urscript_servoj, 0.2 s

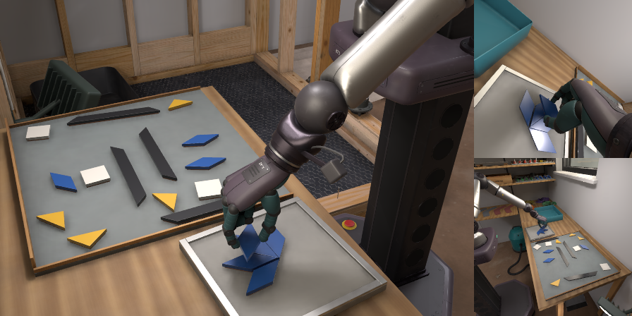R joints -76 62 -50 99 54 14 10, 521 298 70, 0 0 -100, 100 -9 0, 18, tips 15 23 124, 15 69 125, 6 43 68, -10 41 61, -22 40 55. Torso joints 691. Base. Camera 794 858 650, -34 -75 -57, -91 41 0
servoj([-1.3287, 1.0887, -0.8751, 1.7235, 0.9361, 0.2401, 0.1734])
rq_move(208)
set_thumb([0.015, 0.023, 0.124])
set_index([0.015, 0.069, 0.125])
set_middle([0.006, 0.043, 0.068])
set_ring([-0.010, 0.041, 0.061])
set_little([-0.022, 0.040, 0.055])
set_torso([0.691])
set_base([0.000, 0.000, 0.0000])

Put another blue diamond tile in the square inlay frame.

servoj([-1.3848, 1.0997, -0.8438, 1.6836, 0.9303, 0.2301, 0.1482])
rq_move(247)
set_thumb([0.015, 0.029, 0.123])
set_index([0.016, 0.065, 0.125])
set_middle([0.006, 0.043, 0.069])
set_little([-0.021, 0.040, 0.055])
